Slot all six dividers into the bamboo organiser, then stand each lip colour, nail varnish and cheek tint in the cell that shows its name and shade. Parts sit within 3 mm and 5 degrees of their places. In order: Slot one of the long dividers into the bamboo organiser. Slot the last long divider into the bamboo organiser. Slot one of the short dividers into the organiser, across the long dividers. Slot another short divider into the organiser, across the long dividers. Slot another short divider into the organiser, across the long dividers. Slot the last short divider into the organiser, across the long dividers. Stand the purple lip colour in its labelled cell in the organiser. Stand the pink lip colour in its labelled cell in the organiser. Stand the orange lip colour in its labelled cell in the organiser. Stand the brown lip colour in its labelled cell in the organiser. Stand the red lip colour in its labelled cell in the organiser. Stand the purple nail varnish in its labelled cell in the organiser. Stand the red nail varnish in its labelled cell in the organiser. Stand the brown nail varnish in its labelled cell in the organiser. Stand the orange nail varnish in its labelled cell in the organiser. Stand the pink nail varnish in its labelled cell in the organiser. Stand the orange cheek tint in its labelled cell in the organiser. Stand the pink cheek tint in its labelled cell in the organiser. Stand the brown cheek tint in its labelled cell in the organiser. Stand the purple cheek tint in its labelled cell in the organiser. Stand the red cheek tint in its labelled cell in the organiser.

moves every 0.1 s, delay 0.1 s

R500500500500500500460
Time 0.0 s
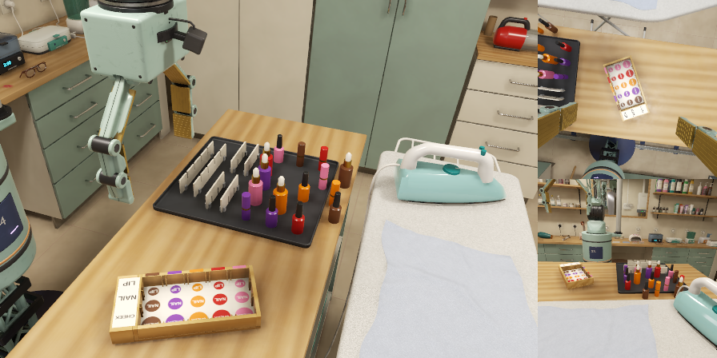C536 R461598394500600500470500405176e375444434

R500502504500498500460
R500505511500496500460
R501512523500491500460
R502518535500486500460
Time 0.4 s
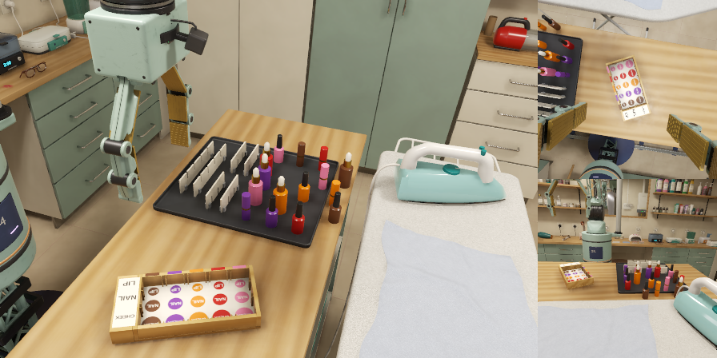C536 R462599397500600500474500404143e375444435

R503523544500483500460
R502525548500481500460
R502525549501480500460
R502525549502480499460
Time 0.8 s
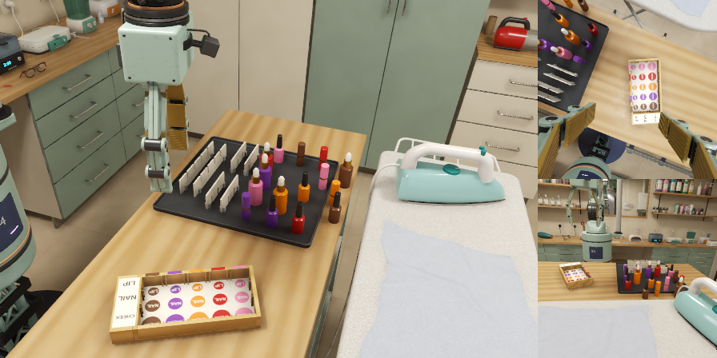C536 R463609416499600498499498400116e379444441

R502526550502480499460
R502525549502481500460
R503525549502481500460
R503526549502480500460
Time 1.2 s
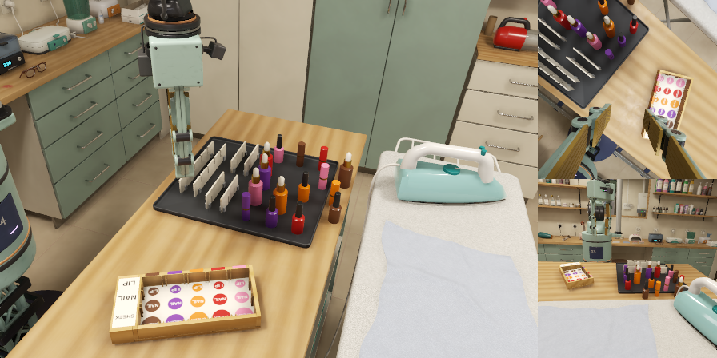C536 R464619434500600498525498403066e386446448

R502526550502480499467
R503526550503480499500
R502526549503480500500
R503525549502480500500
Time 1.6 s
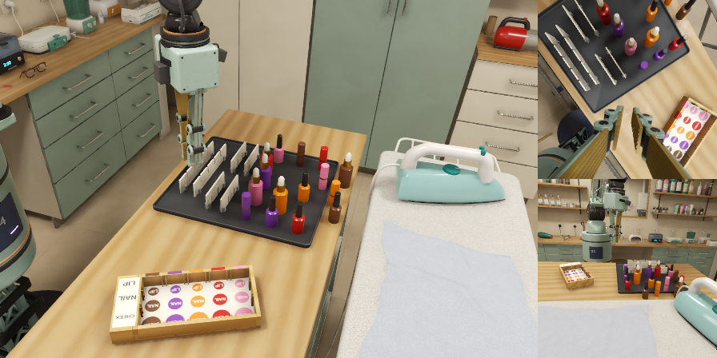C536 R465631458500600498555499416018e395450457

R503526550502480500500
R502526550503481500500
R503526549503481500500
R503526549503480499500
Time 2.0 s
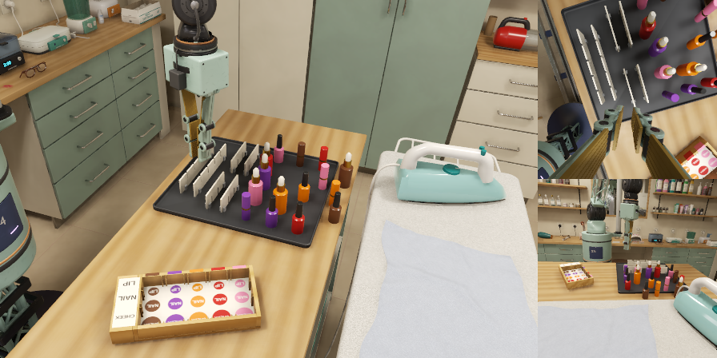C536 R466642478499600498576499435018e405456469

R503526549502480499500
R502526548502481500500
R502525544502483500500
R503522536503486500500
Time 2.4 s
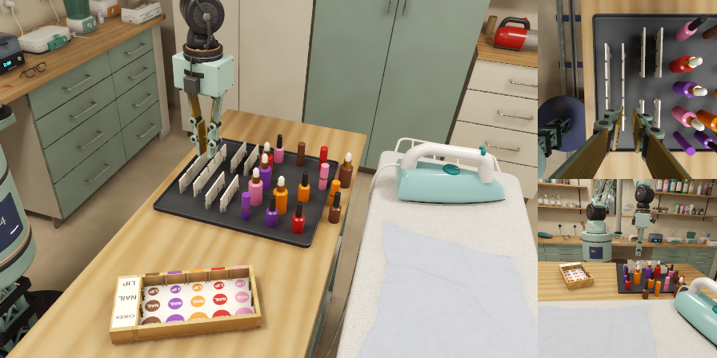C536 R467652496499600498590500457018e413463483

R502517524503491499500
R502513513
R500508504
hold
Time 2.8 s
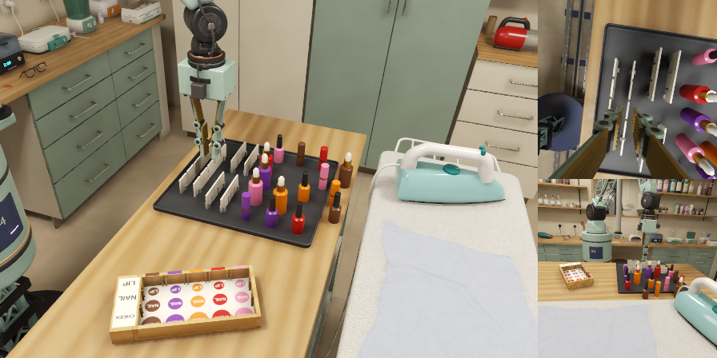C536 R468660508500600499595500470018e419469491

hold
hold
R501500500
hold
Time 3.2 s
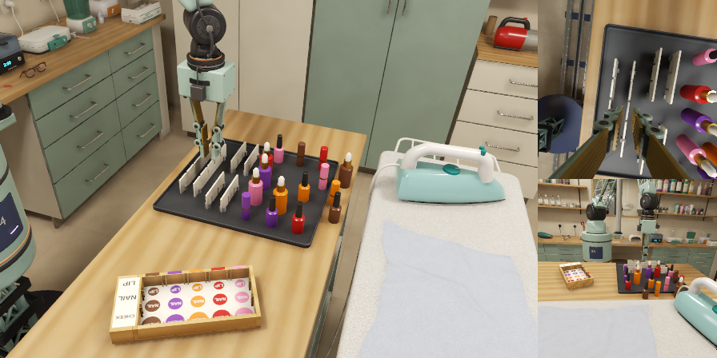C536 R467660507500600500595500470018e419469491

R501500501
hold
hold
hold
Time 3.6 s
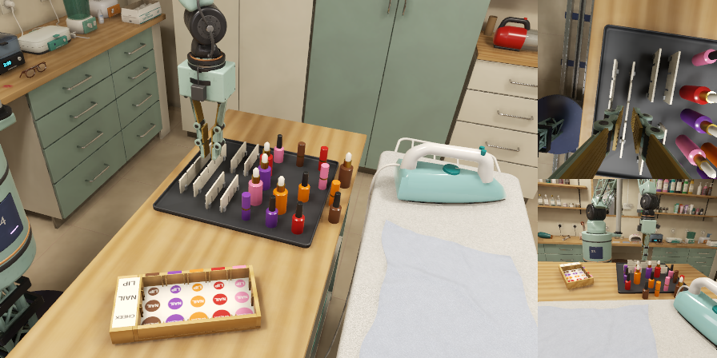C536 R468660508500600500595500469018e419469491

R500504499
R500510499
R500517499
R500520500
R500518500
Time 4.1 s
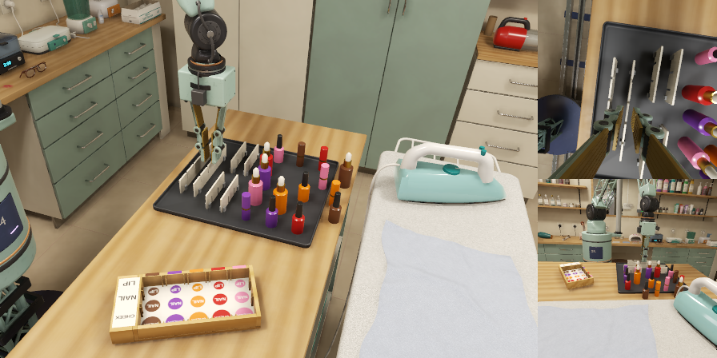C536 R468663507500600500595500469018e422472492

R499513500
R500507500
R500503500
hold
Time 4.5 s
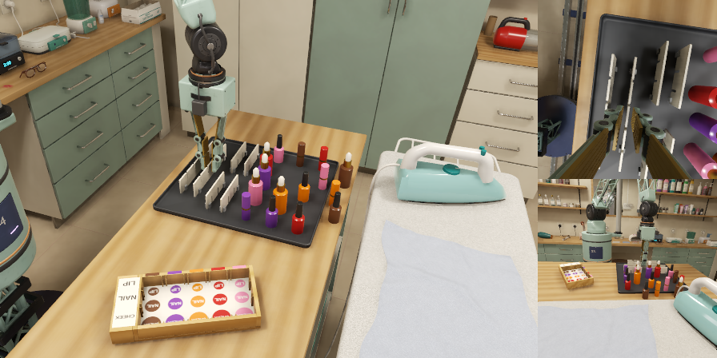C536 R468670507500600500595500469018e427476493

hold
R500500500500500500482
hold
hold
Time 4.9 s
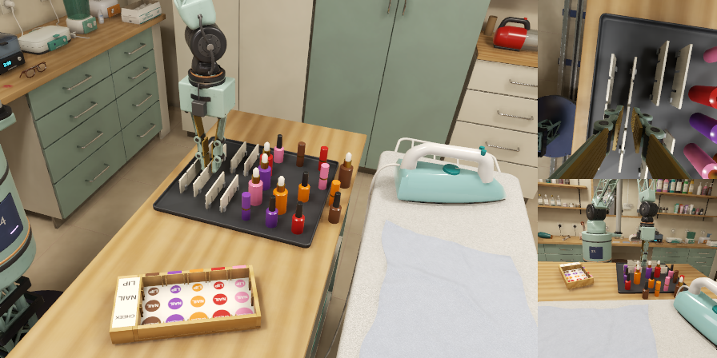C536 R468671507500600500595500469014e427476493

hold
hold
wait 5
R499500500
hold
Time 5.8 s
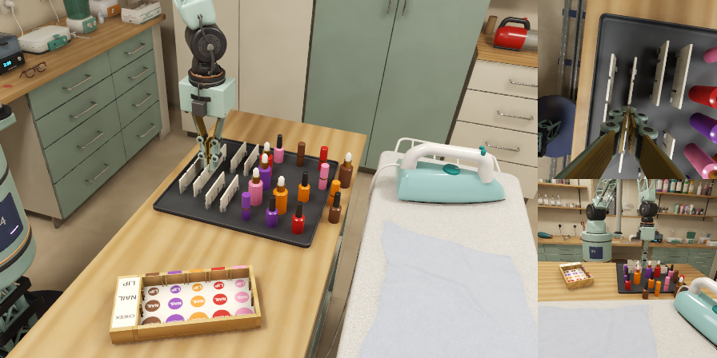C536 R468671507500600500595500469002e427476493

hold
hold
R500492500
R500483499
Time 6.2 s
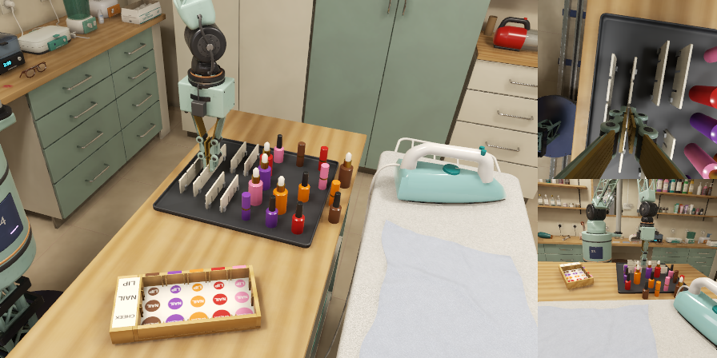C536 R467670507500600500595500469002e427476493

R500469496500502500500
R501460490500504500500
R501460475500507500500
R502468459500510501500
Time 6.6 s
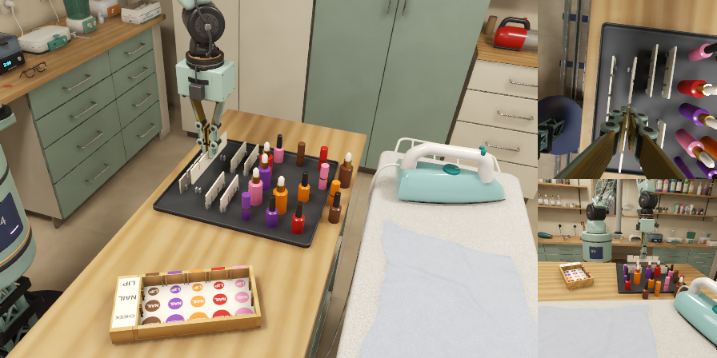C536 R468656504501600500594499466002e418468489

R503479449500512501500
R503486444499514500500
R504493443498516500500
R504496442498517500500
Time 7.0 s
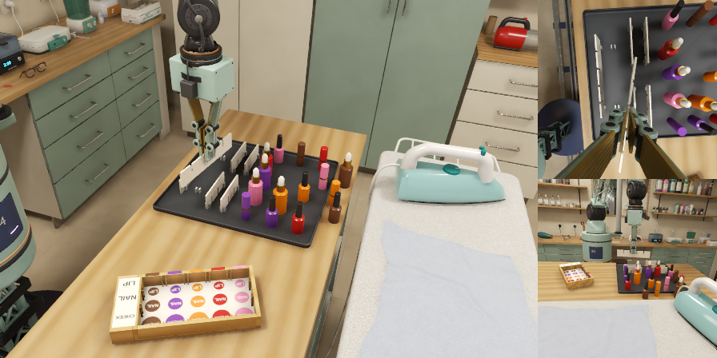C536 R469648483501600502586500449002e411460474

R504499442498517500500
R503500442498518499500
R503502442498519499500
R503503441498519500500
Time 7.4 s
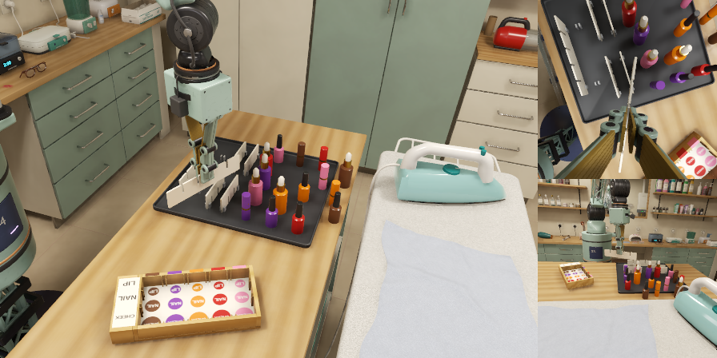C536 R470647459502600503570500429002e411459459

R504503441498518500500
R504503442498518500500
R503503442498518500500
R503505442498517500500
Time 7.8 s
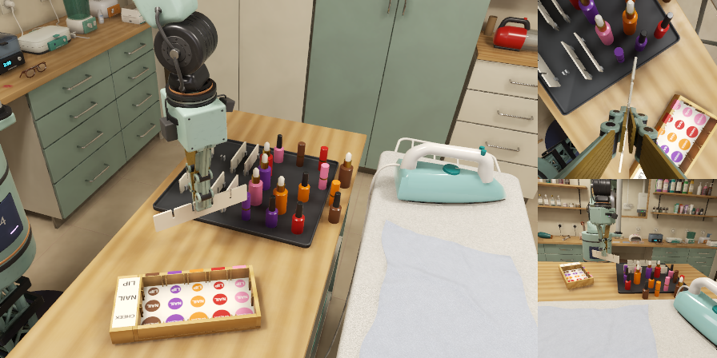C536 R471648438502600503551501414002e412461444

R503506442498516499500
R504506442498515499500
R503507442498514500500
R503510445498512500500
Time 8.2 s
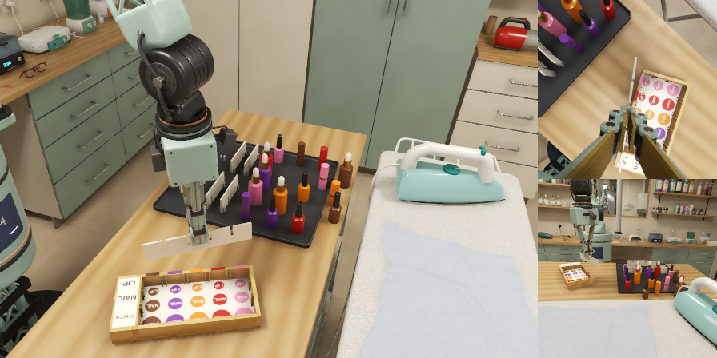C536 R472650410504600503528502404002e413463429

R503512453498509499500
R503514464498506499500
R501514479
R501513491
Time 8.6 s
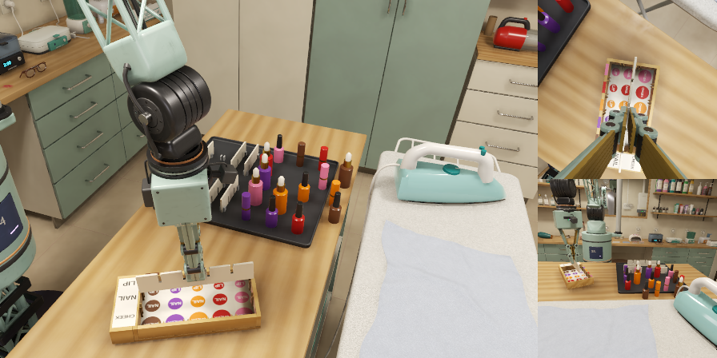C536 R473655392504600503516502401002e415468416

R500507498
hold
hold
hold
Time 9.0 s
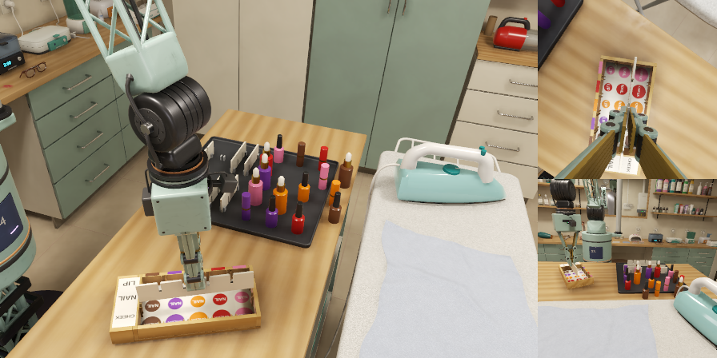C536 R473658391504600501516500401002e417470415

R501504500500501500500
R501507500
R501510500
R500510501
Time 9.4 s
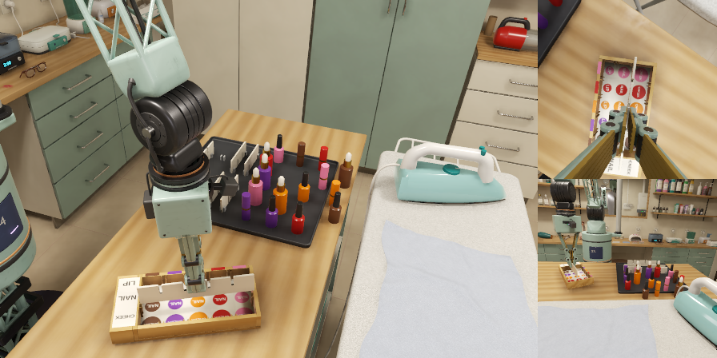C536 R474660391504600501515500401002e418471414

R498508500
R497505500
R499504500500500502500
R501507500499500504500
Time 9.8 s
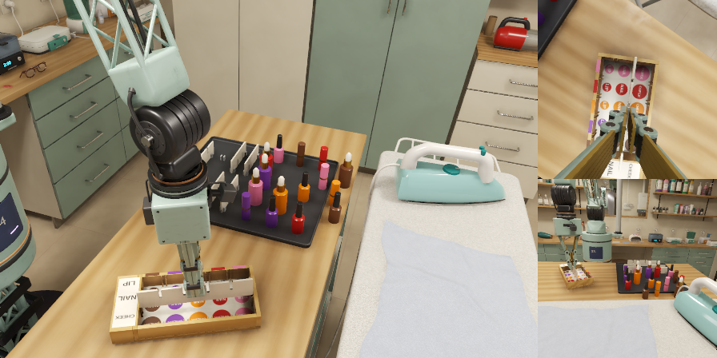C536 R473662391504600501515500401002e420473413

R502511500499500504500
R501512500
R500511500
R500510500
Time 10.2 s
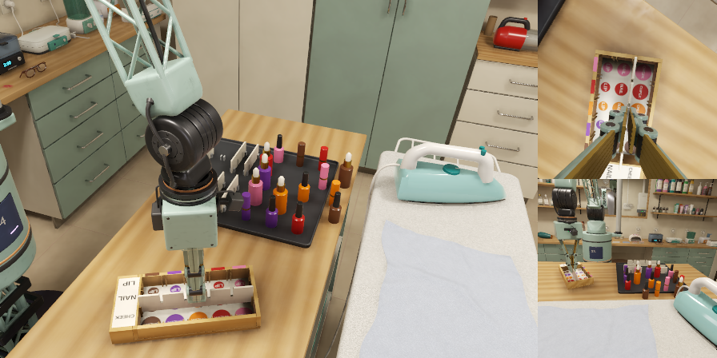C536 R473667391500600500515500401002e424477413

R500506500
R500503500
hold
hold
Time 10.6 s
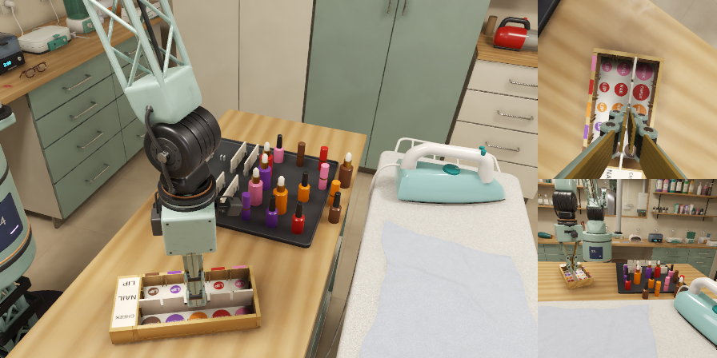C536 R473669391500600500515500401002e426478412

R501501500500500500510
R501501500500500500508
hold
hold
hold
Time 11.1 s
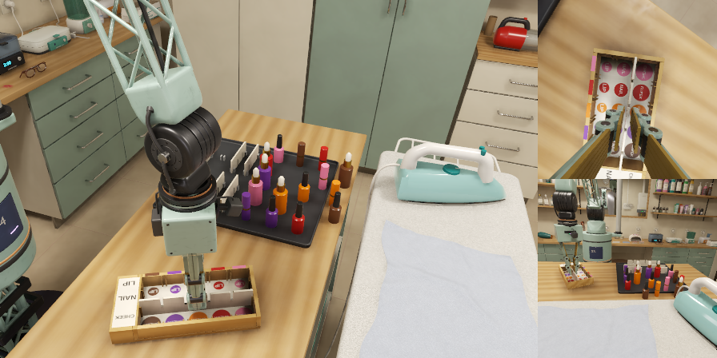C536 R473669391500600500515500401014e426479412

hold
R500493500
R500484500
R499470501500499500500
R499462505500497500504
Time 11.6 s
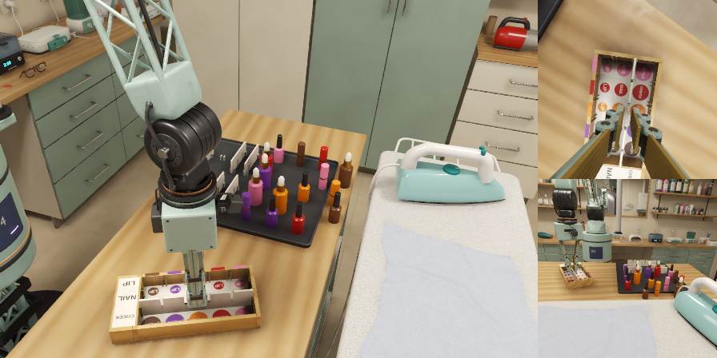C536 R474666391501600500515500401014e424476413

R498458517500493500500
R496462531500490501500
R494476544500489501500
R493490551500488501500
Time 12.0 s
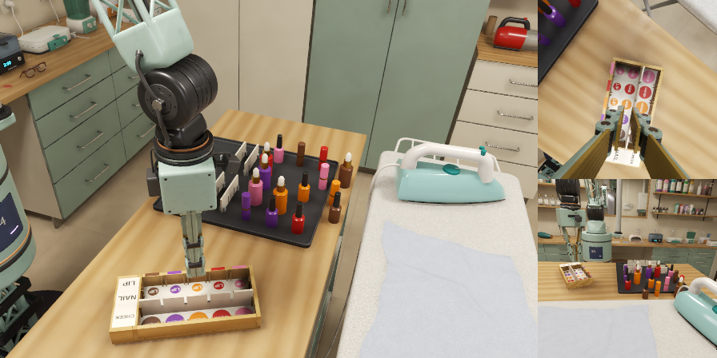C536 R473652396501600500522500402014e413465422

R492502554501486501500
R492505555501485501500
R492506556502484501500
R492506556502484501500
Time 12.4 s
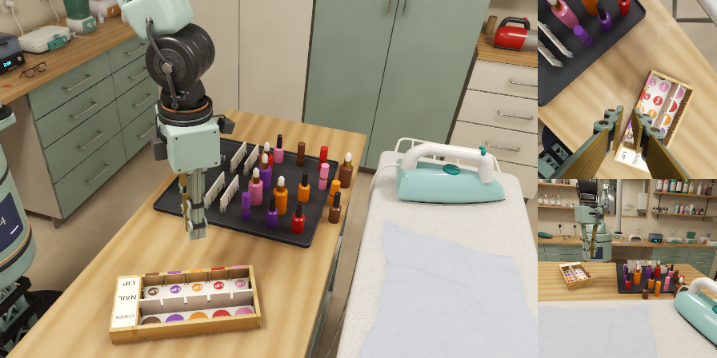C536 R470648417501600498540498408018e411461436

R492506556502483501500
R492506556502483501500
R492506555502483501500
R492507555502482501500
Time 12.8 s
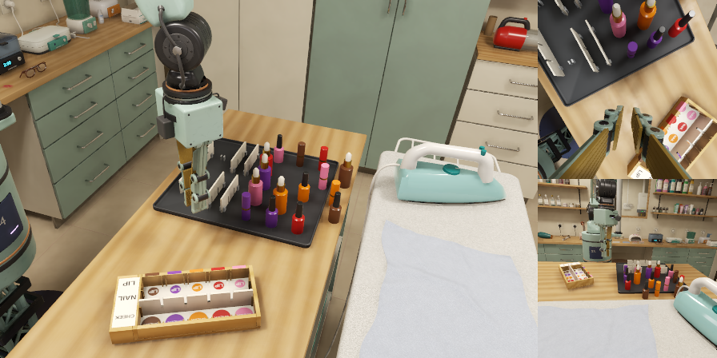C536 R467650443500600498562498422018e413461450

R492506556502483500500
R492507556502483500500
R491506556503484501500
R492507555503485501500
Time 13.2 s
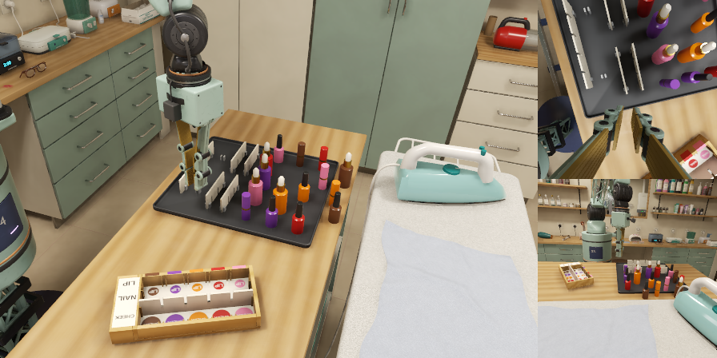C536 R464652466501600498580498440018e413461464

R492507555502486501500
R492507556502486501500
R493507555502488501500
R492508552503490501500
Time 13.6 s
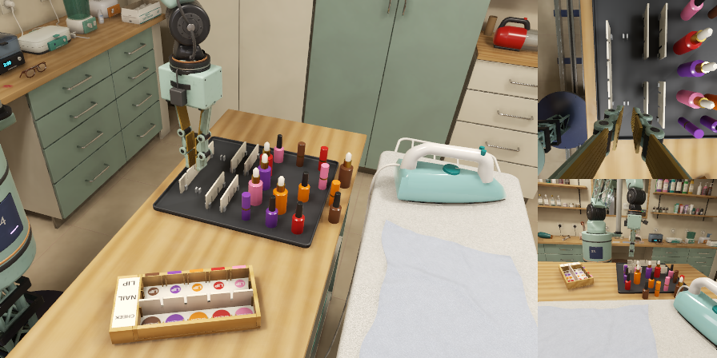C536 R461655489500600498591499458018e413463480

R493508545503492500500
R494508536502494500500
R496508522
R499509511
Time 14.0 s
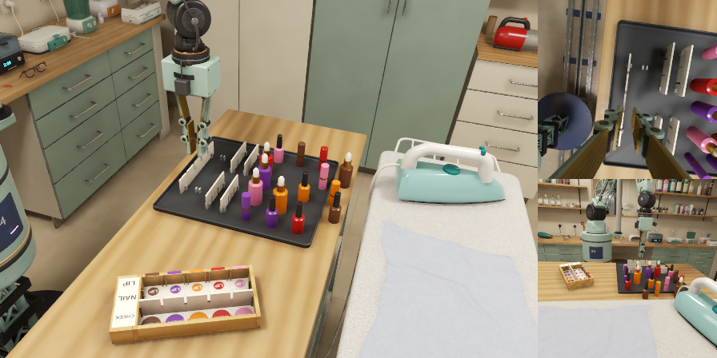C536 R459658508500600498595499469018e413465492

R500506503
hold
hold
hold
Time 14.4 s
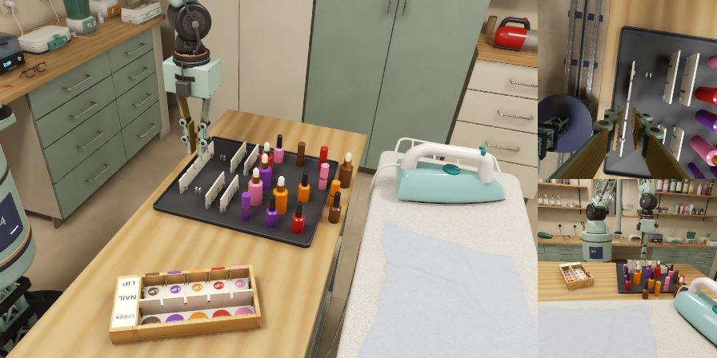C536 R458660511500600499595500469018e415467494

R500505501
R499511500
R500518500
R500521500
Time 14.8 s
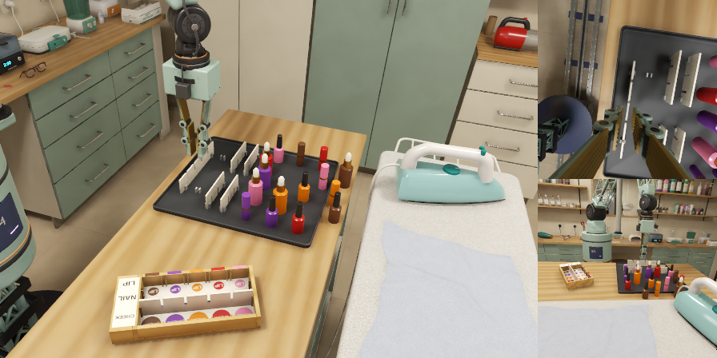C536 R458661511500600500595500469018e417468495

R500519500
R500514500
R500507500
R500504500
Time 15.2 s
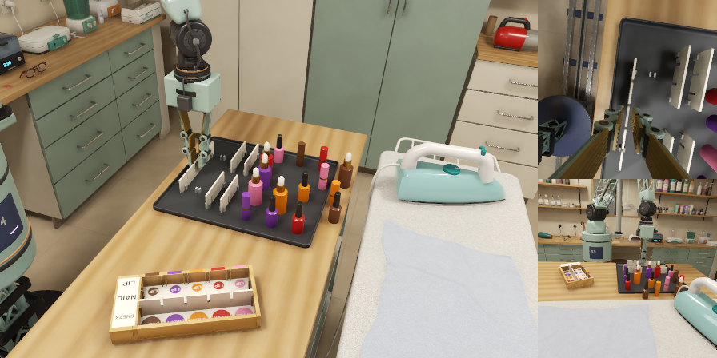C536 R458670511500600500595500469018e422473497

hold
hold
hold
R500500500500500500482
hold
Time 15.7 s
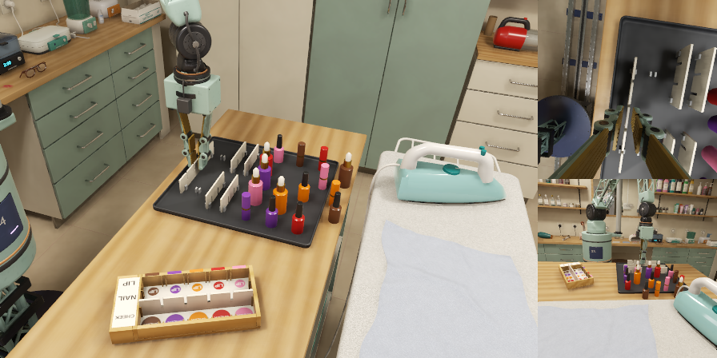C536 R458671511500600500595500469018e423474497

hold
hold
hold
hold
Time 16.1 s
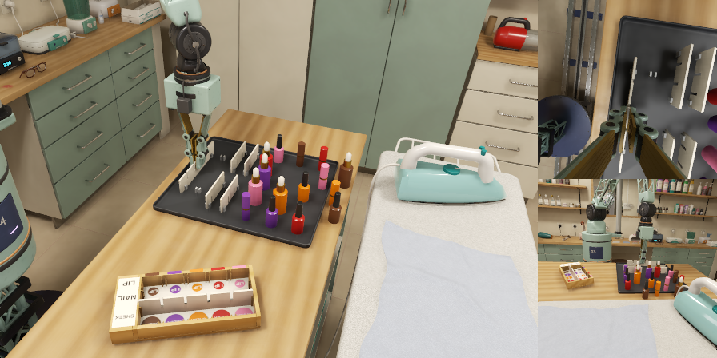C536 R458671511500600500595500469003e423474497

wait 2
R500492500
R500483499
R501473490500503500500
R503470478500507500500
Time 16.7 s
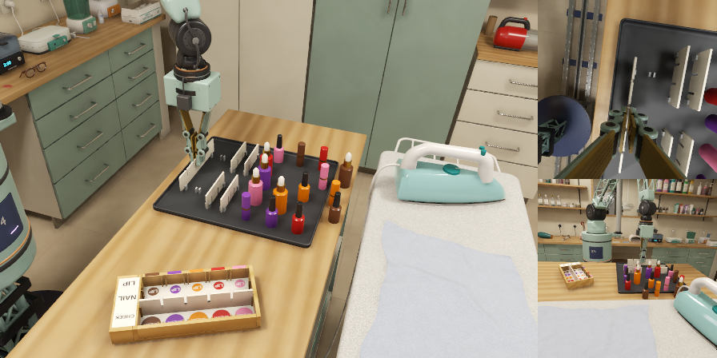C536 R458667511500600500595500469002e421472496

R505475462501512501500
R506484450500515500500
R508491444500517500500
R508493443499517500500
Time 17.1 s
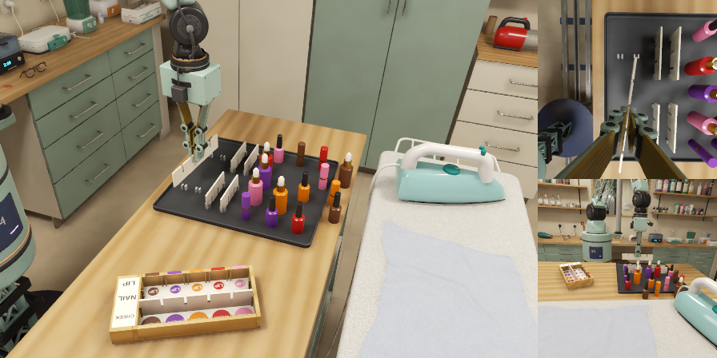C536 R460657496500600501589500455002e415464483

R508495442498517500500
R508496442497516500500
R507496442497516499500
R508497442498516499500
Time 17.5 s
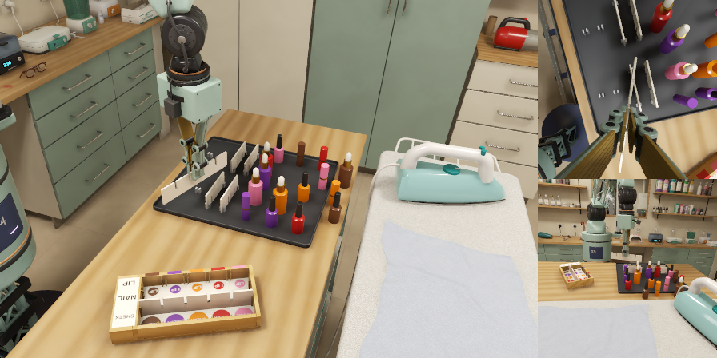C536 R463654472501600502576501435002e415462466

R508497442498517500500
R508497442498517500500
R508498442498517500500
R507498441498517499500
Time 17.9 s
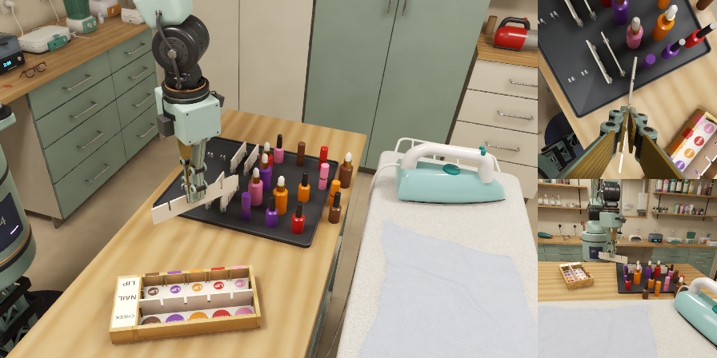C536 R466653451502600503560501420002e414462450

R508499441498517499500
R508500442498516500500
R508502443498516500500
R508504445498516500500
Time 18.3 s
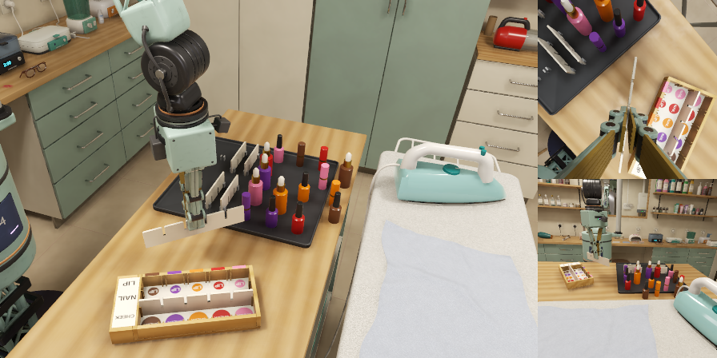C536 R469652427503600503539502408002e414463435

R507507452498514499500
R506511462498511499500
R503512478497506499500
R501512490
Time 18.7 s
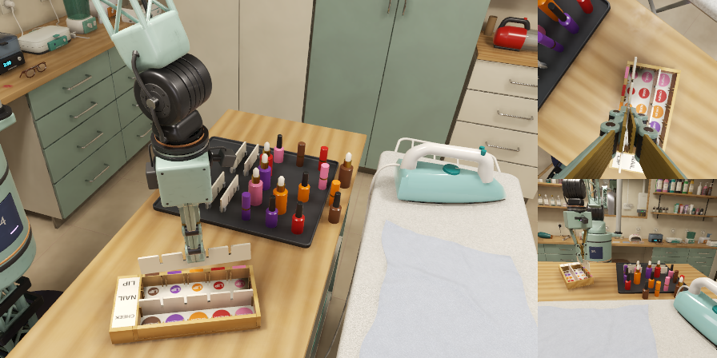C536 R472655404503600503517502402002e415467422

R500508498
R500503501499500500500
hold
hold
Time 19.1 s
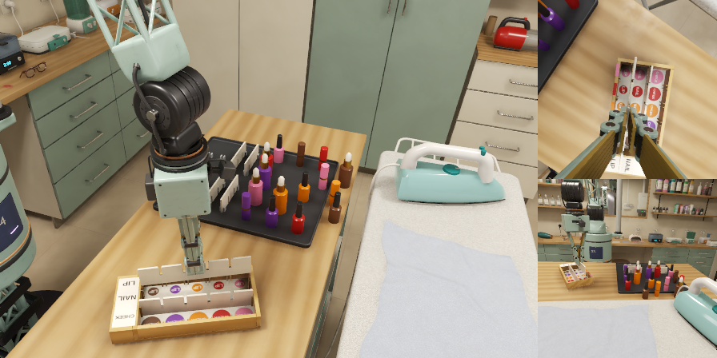C536 R472658401504600501515500401002e417469421

R501503499
R500506499
R500510499
R500511500
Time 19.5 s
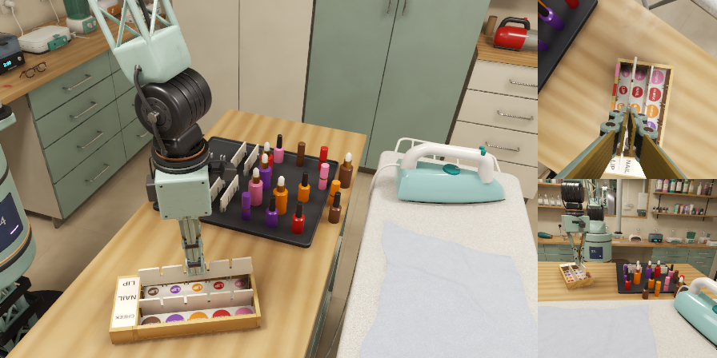C536 R472659401504600501515500401002e418470421

R499508500
R497504500
R498503500499500502500
R501507500499500504500
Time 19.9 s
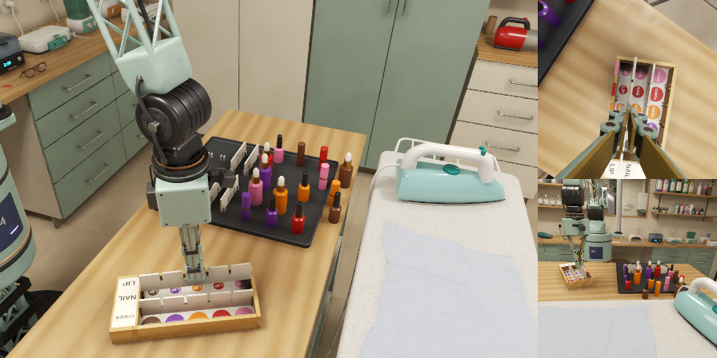C536 R471662401504600501515500401002e421472419

R502511500499500505500
R501513500
R500512500
R500510500500500499500
